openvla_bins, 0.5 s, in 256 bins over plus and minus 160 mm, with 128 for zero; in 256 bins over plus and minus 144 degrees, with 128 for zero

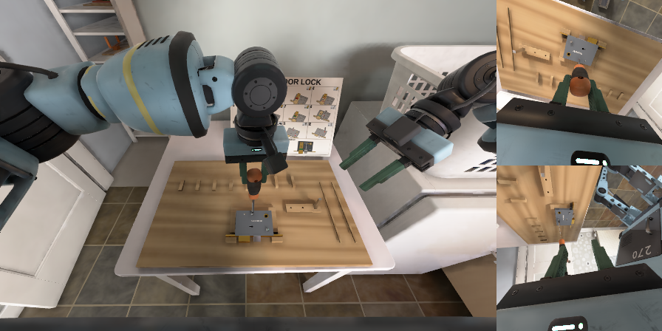R 212 17 346, -63 67 40, 35 70 -63, 46. L 13 26 394, 0 66 75, -100 6 -5, 32. Base. Head 0 48. Camera 1273, 0 -67 -74

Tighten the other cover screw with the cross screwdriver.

128 128 128 128 128 128 106 130 126 129 128 91 86 46 128 128 128 128 128
